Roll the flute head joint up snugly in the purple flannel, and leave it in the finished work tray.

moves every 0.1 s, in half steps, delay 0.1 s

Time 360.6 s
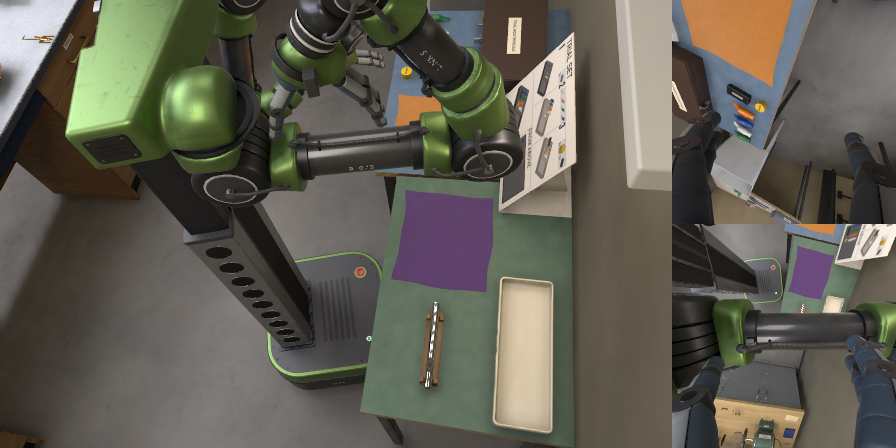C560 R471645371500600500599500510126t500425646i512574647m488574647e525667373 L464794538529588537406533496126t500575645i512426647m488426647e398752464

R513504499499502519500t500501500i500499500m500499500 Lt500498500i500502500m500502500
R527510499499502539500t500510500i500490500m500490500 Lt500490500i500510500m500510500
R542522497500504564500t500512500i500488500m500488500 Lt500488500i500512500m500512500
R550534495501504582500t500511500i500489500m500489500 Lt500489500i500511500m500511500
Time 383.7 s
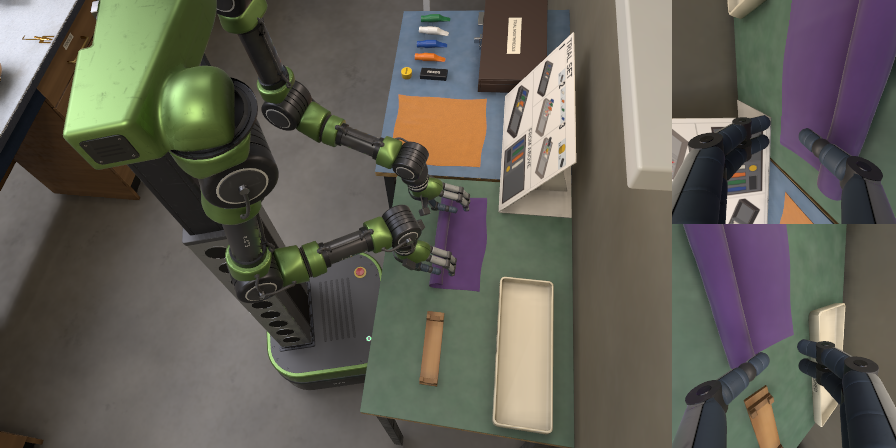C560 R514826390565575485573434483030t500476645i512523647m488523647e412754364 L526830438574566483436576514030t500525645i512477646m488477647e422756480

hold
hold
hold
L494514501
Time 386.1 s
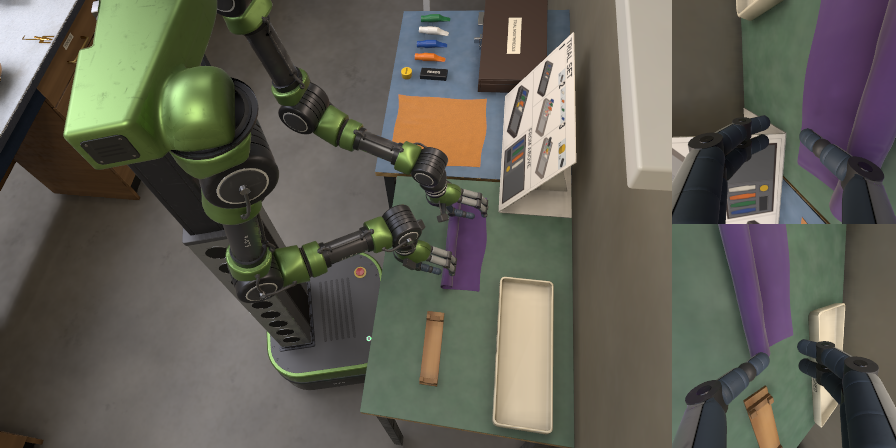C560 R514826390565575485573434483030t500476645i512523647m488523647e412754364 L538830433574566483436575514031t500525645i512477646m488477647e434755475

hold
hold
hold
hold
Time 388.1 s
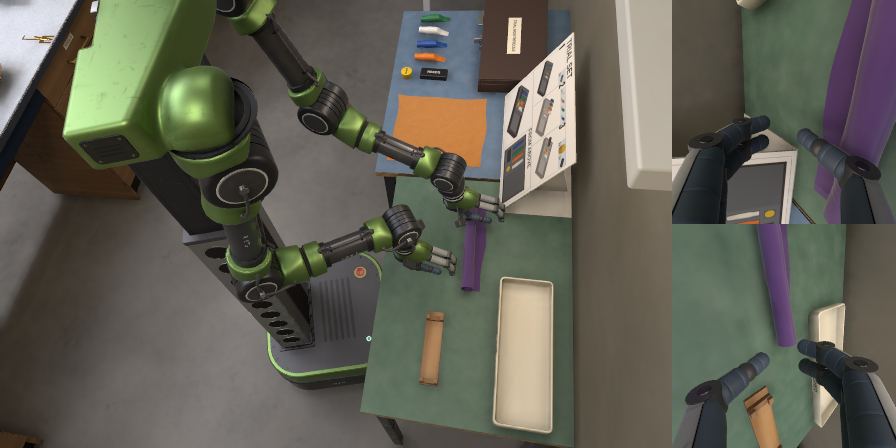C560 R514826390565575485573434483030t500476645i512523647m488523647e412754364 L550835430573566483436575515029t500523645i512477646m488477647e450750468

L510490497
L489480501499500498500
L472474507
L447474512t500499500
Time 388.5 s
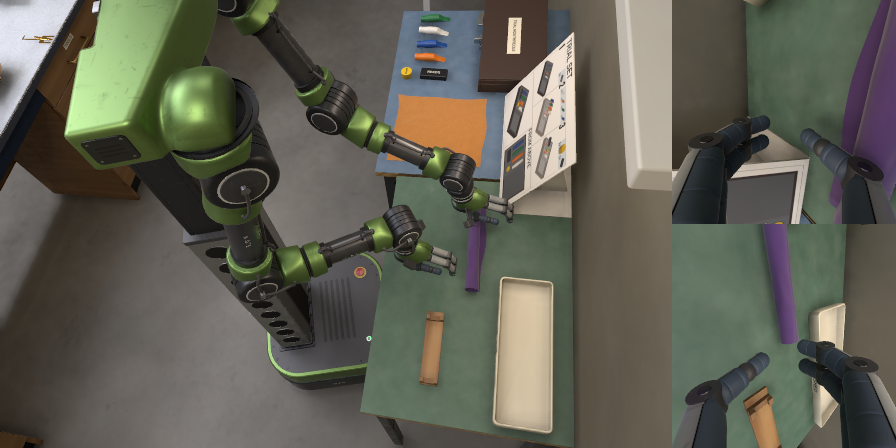C560 R514826390565575485573434483030t500476645i512523647m488523647e412754364 L555834429573566483435575515033t500527646i512477646m488477647e453749467

L428478515t500497500
L428484515
L441488513
L464494509
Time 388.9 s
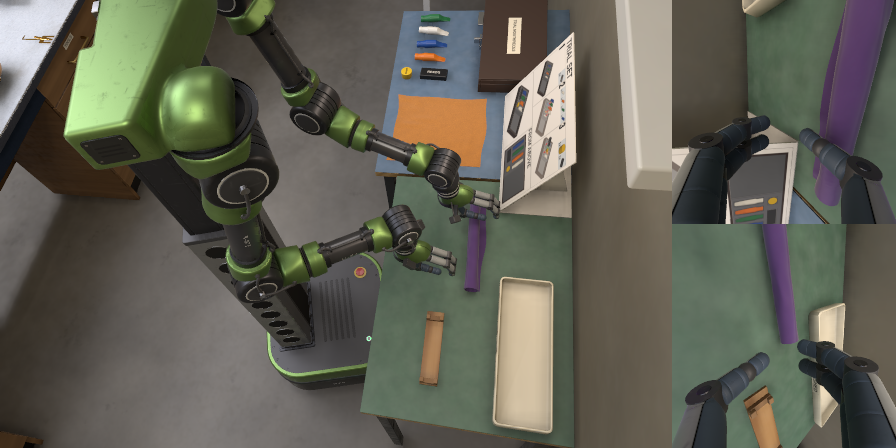C560 R514826390565575485573434483030t500476645i512523647m488523647e412754364 L545830431573566483436575515031t500525646i512477646m488477647e441753472

hold
hold
hold
hold
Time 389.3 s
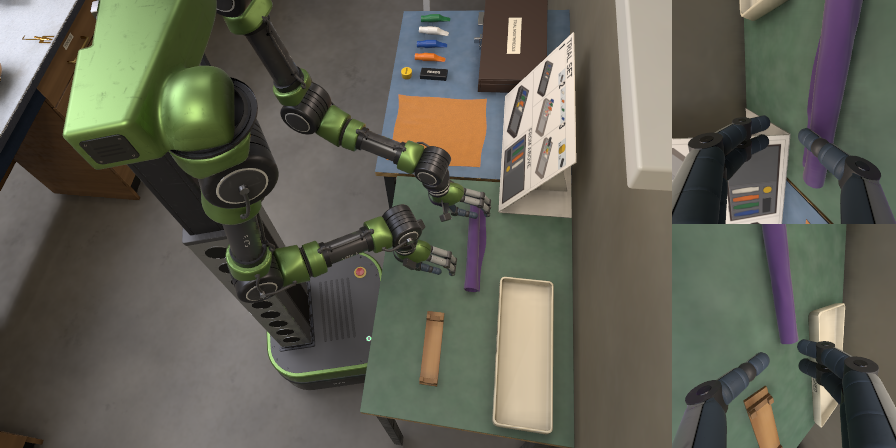C560 R514826390565575485573434483030t500476645i512523647m488523647e412754364 L541829432573566483436575514030t500524646i512477646m488477647e437754474

hold
L502514499
L506530499
L514530497
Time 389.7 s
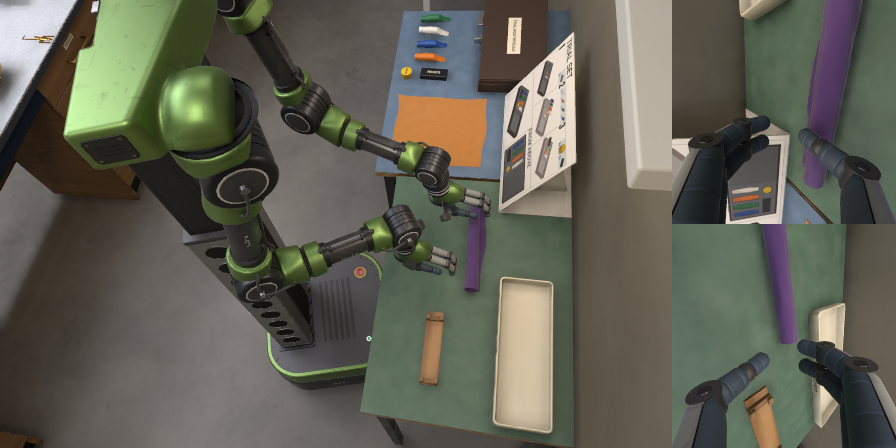C560 R514826390565575485573434483030t500476645i512523647m488523647e412754364 L541830432573566483436575514030t500524646i512477646m488477647e437754474

L523518496
L533508493t500502500
L543506492t500504500
L549504489t500506501
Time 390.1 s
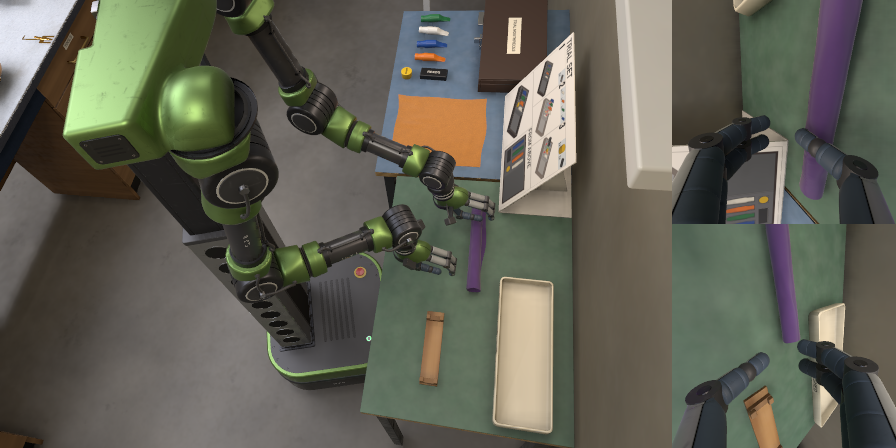C560 R514826390565575485573434483030t500476645i512523647m488523647e412754364 L545834431574566483436576514026t500520645i512477646m488477647e442753471

L550504488
L542504490t500506501
L533504493t500507501
L520498495t500507502
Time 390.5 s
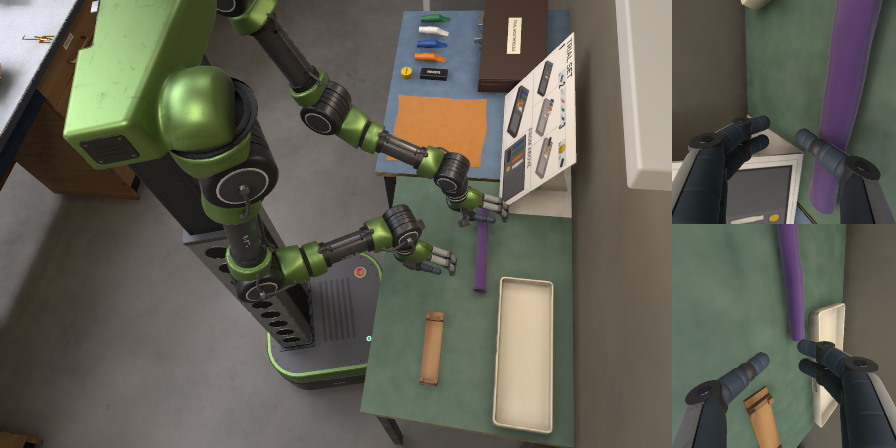C560 R514826390565575485573434483030t500476645i512523647m488523647e412754364 L553834429574566483436575515027t500521645i512477646m488477647e451749468

L508490498t500507502
L504482500
L500480500t500505501
L500484500t500502500
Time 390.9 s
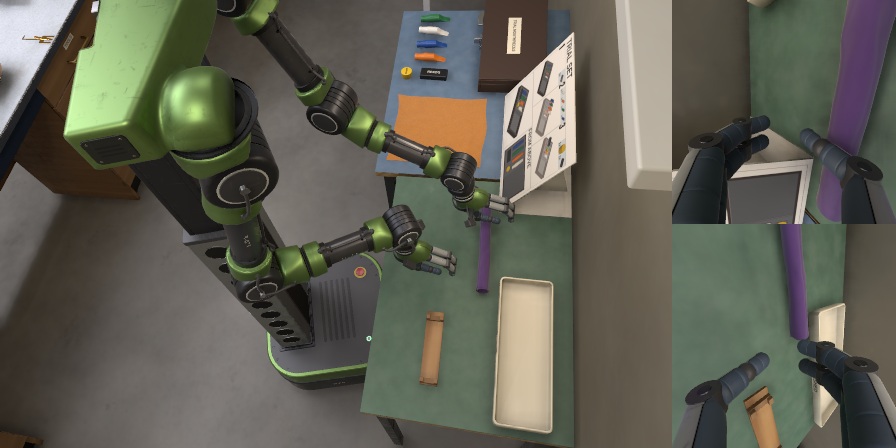C560 R514826390565575485573434483030t500476645i512523647m488523647e412754364 L556833428573566483436575515033t500527646i512477646m488477647e454748467

Lt500498499
Lt500496499
Lt500496499
L498498501
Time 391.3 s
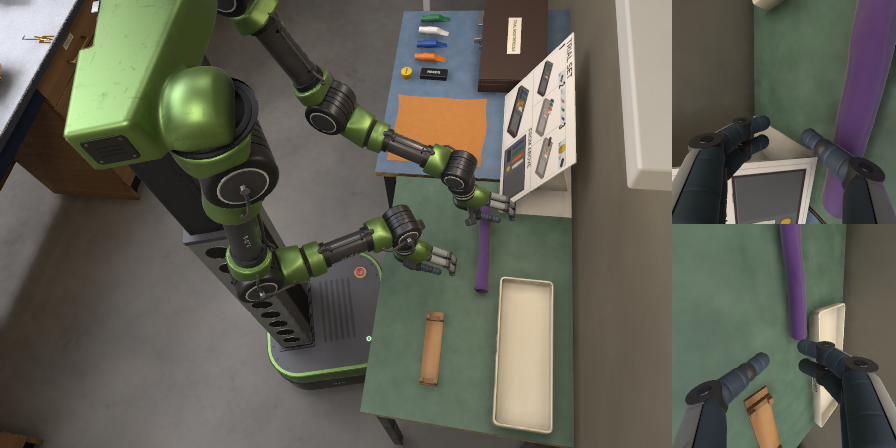C560 R514826390565575485573434483030t500476645i512523647m488523647e412754364 L556831428573566483436575515033t500527646i512477646m488477647e453749467

hold
Lt500499500
hold
hold
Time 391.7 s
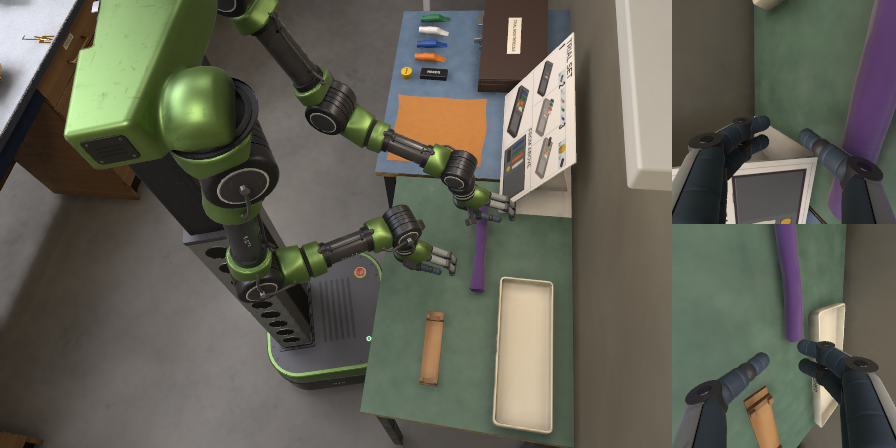C560 R514826390565575485573434483030t500476645i512523647m488523647e412754364 L557831428573566483436575514030t500525645i512477646m488477647e453749467

hold
hold
Rt500495500i500505500m500505500 L486492515
R500500504t500487500i500514500m500514500 L472484532499502498500
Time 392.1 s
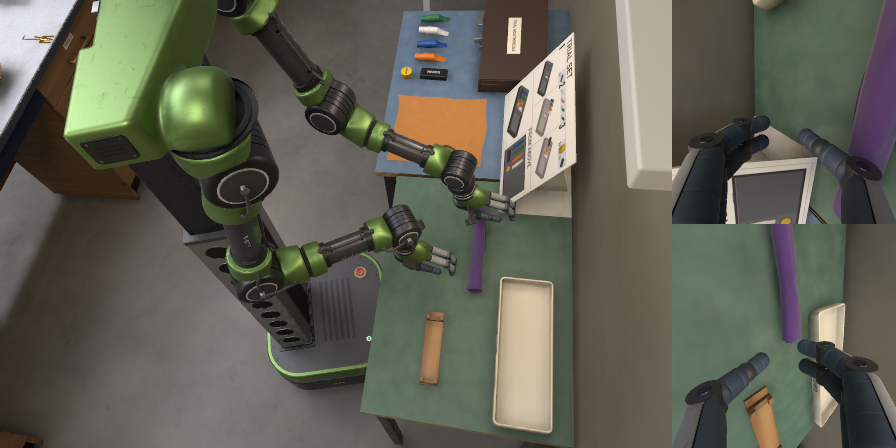C560 R514826390565575485573434483030t500476645i512523647m488523647e412754364 L556831428573566483436575514030t500524645i512477646m488477647e453749467

R514502517501500506500t500479500i500522500m500522500 L449478556
R531504538503498517500 L434472574499502498500
R558508566505496529500 L424472584501502502500
R580512588508496539500 L419474589
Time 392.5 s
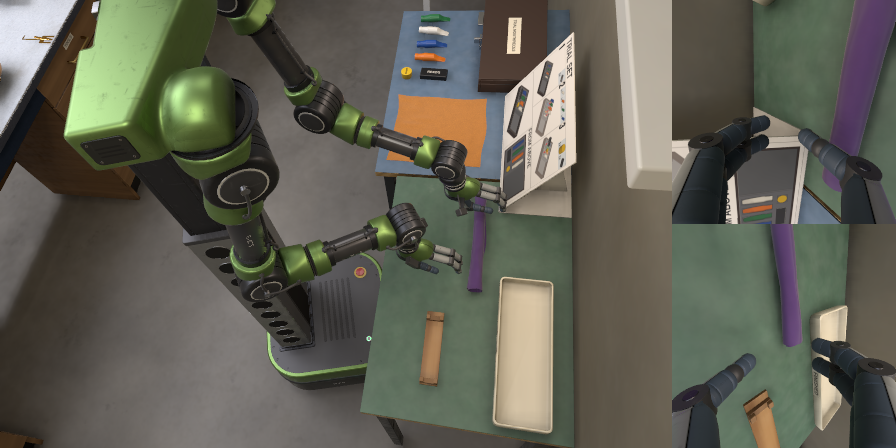C560 R516827392562577486575436483065t500458646i512540647m488541647e416754366 L550828436574565482436576515030t500524645i512477646m488477647e443753473

R594514601509496545500 L418478587503500505500
R595514603510494547500 L419482585501498506500
R580510588509494541500 L429484570501498506500
R559506568506496531500 L443488553501498506500
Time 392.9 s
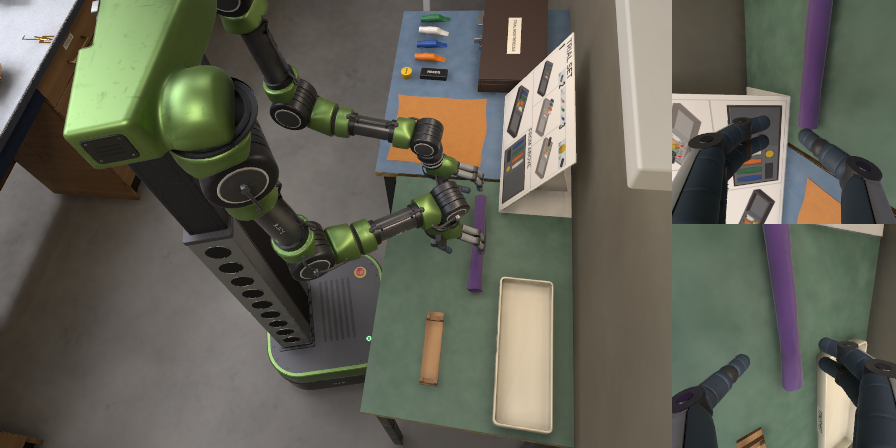C560 R530830408542590491588457482073t500454645i512545647m488545647e444755377 L536824451572568482434574516030t500524645i512477646m488477647e426756480

R533502539504498519500 L465492531502498503500
hold
hold
L497498499
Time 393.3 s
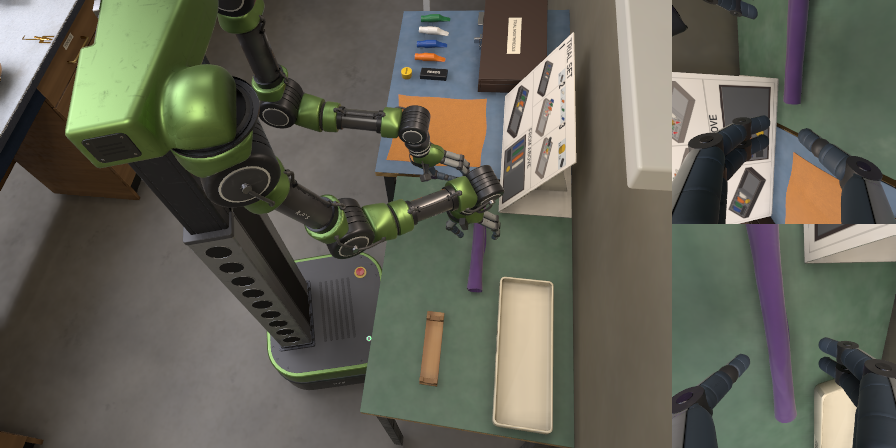C560 R538831417529596495594471483073t500454645i512545647m488545647e461750384 L529822458570570483432572515030t500524645i512477646m488477647e419756482

hold
hold
hold
R498498501e500510500 L497498499e500510500
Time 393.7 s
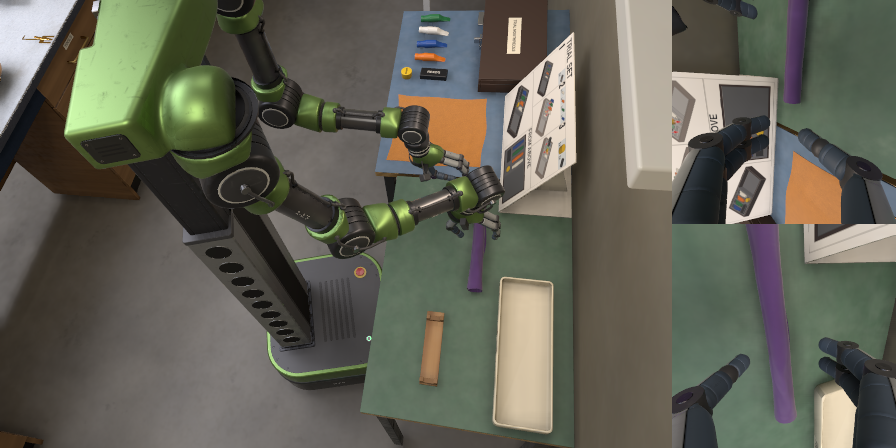C560 R538831417529596495594471483073t500454645i512545647m488545647e461750384 L529822458570570484432572516030t500524645i512477646m488477647e419756482

Re497522499 Le498520501
Re496534498 Le498532501
Re495542498 Le498540501
Re496544498 Le498542501
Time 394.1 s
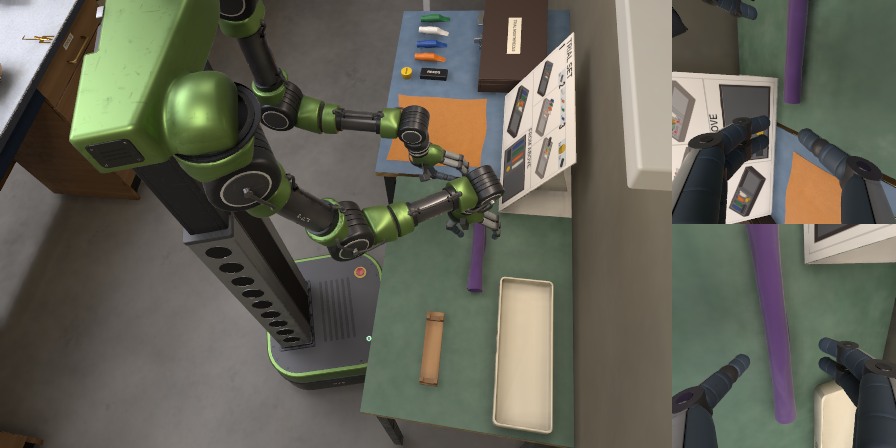C560 R538831417529596495594471483073t500454645i512545647m488545647e461753384 L529822458570570484432572516030t500524645i512477646m488477647e418759482

Re496544498 Le498542501
Re499536498 Le500536500
R499500498 L498500501
hold
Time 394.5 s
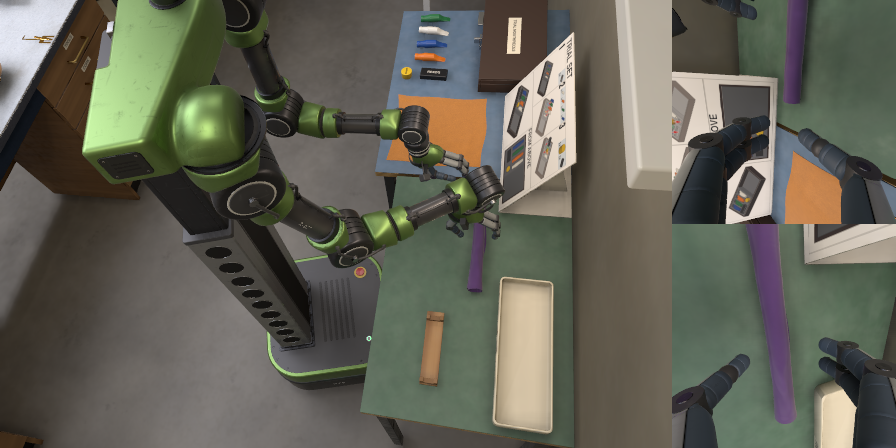C560 R538831417529596495594471483073t500454645i512545647m488545647e459760384 L529822458570570484432572516030t500524645i512477646m488477647e417765482

hold
L499500498
hold
R498498501
hold
Rt500501500i500499500m500499500
R500504500500500504500t500510500i500491500m500491500
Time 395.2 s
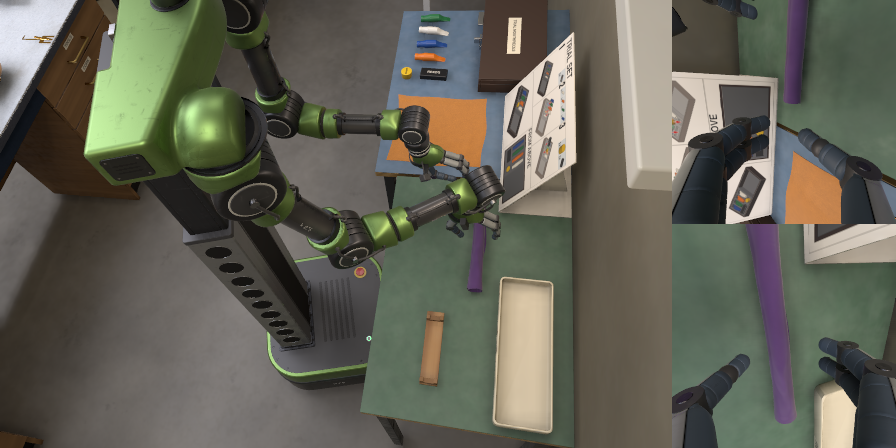C560 R538831417529596495594471483073t500454645i512545647m488545647e459761384 L529822458570570484432572516030t500524645i512477646m488477647e418767482

R500514500501500511500t500512500i500488500m500488500
R504526500504500519500t500512500i500488500m500488500
R504540500503498526500t500512500i500488500m500488500
R507542501504498528500t500512500i500488500m500488500
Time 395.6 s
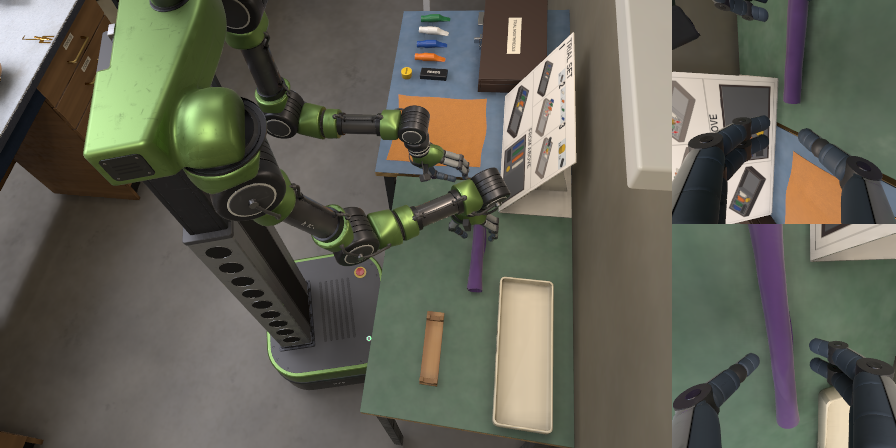C560 R539834417522597496596478483051t500466645i512534647m488534647e463760385 L529822458570570484432572516030t500524645i512477646m488477647e418767482

R504540500505498525500t500512500i500488500m500487500
R502530499504500519500t500502500i500499500m500498500
R499522498502500512500t500505499i500496499m500496499
R497514499t500504500i500495500m500495500
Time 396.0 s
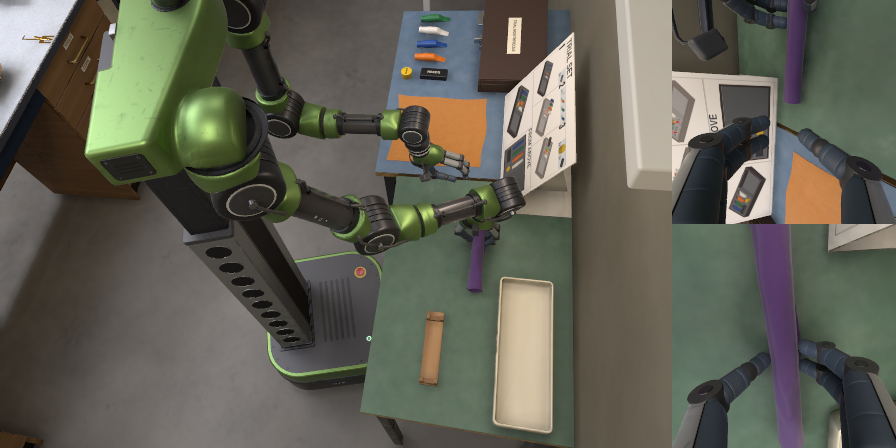C560 R539841417508600499598492483030t500476645i512524647m488524647e474755387 L529823458570570484432572516030t500524645i512477646m488477647e418767482

Rt500504499i500496499m500495499
Rt500507497i500493498m500493498
Rt500513496i500490497m500489497
Rt500512496
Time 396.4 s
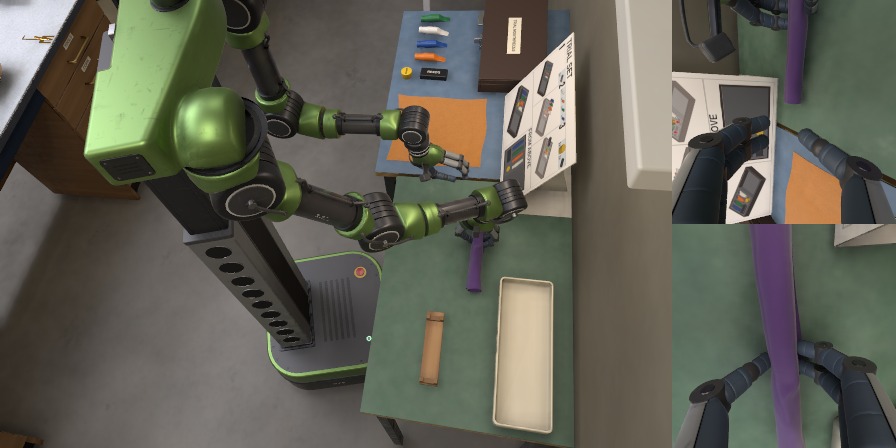C560 R539842417507600499598493483023t500480644i512520646m488520646e477753388 L529822458570570484432572516030t500524645i512477646m488477647e417767482

Rm500490497
hold
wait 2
R497488499500500496500
R497474499501500490500
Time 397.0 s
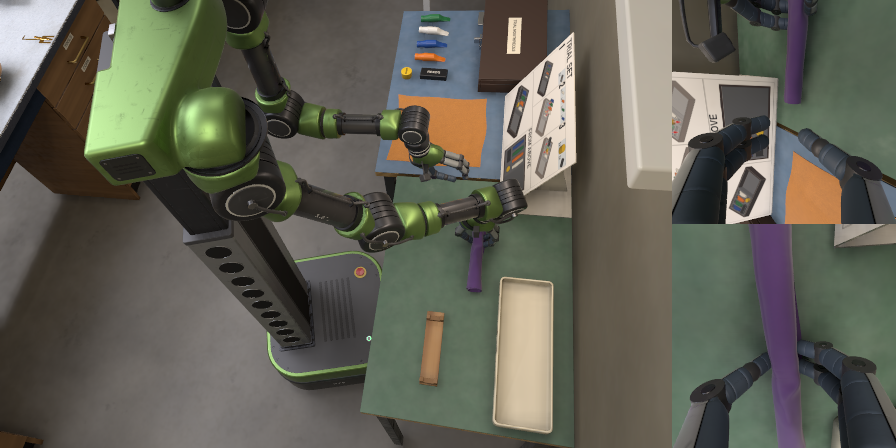C560 R539842417507600499598493483022t500481644i512520646m488520647e477753388 L529822458570570484432572516030t500524645i512477646m488477647e418767482

R497454499502500483500
R496438498503500477500
R500430488503500473500
R505430472504500470500
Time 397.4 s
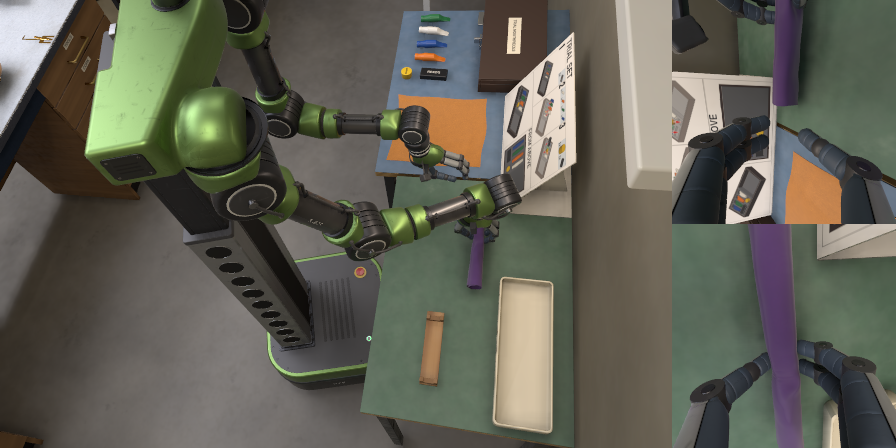C560 R539834417517599500597484483022t500481644i512520646m488520647e469757386 L529822458570570484432572516030t500524645i512477646m488477647e417767482

R519436444506502469500
R529444417505502468500
R535452395503504469500
R535456386500504472500
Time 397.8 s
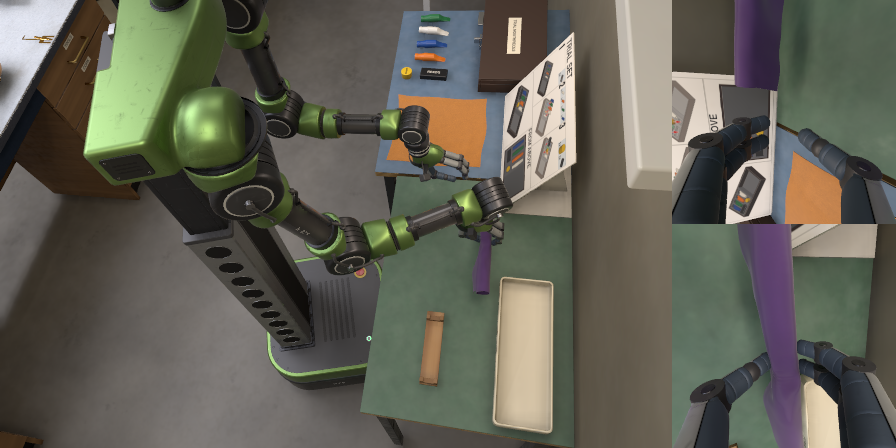C560 R543824407534594502592467482022t500481644i512520646m488520647e458762380 L529822458570570484432572516030t500524645i512477646m488477647e418767482

R534462382498506476500
R534468382497506479500
R533476380495506482500
R535482379492506486500
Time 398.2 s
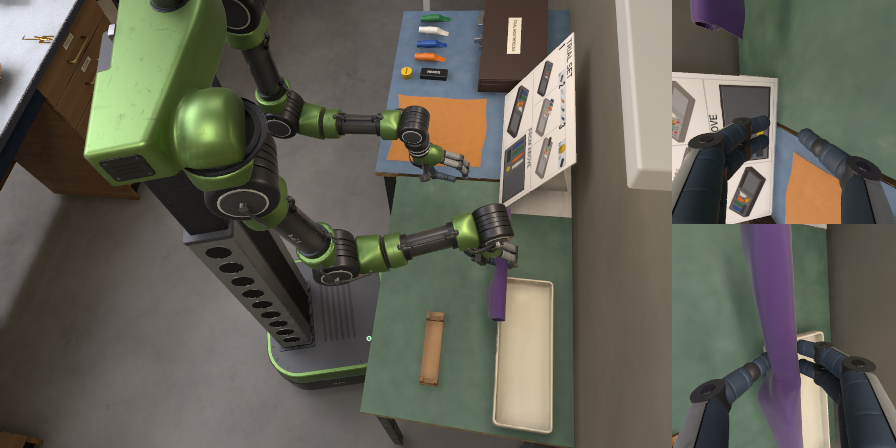C560 R550818387547588501586454479022t500481644i512520646m488520646e453764374 L529822458570570484432572516030t500524645i512477646m488477647e418767482

R534492377491506492500
R534500377490506494500
R532508378490504499500
R532516378490502503500
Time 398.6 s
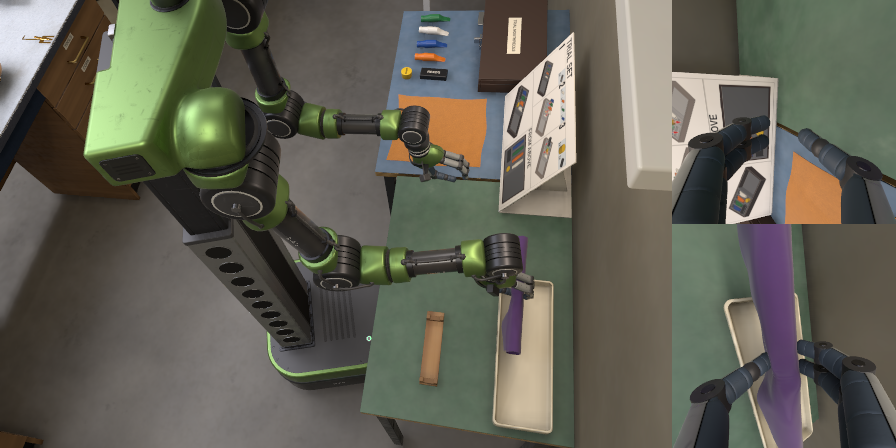C560 R556817366552586495583449479022t500481644i512520646m488520646e455764371 L529822458570570484432572516030t500524645i512477646m488477647e418767482

R531524379492500509500
R528530383493500513500
R522528400494498515500
R514524423498498513500
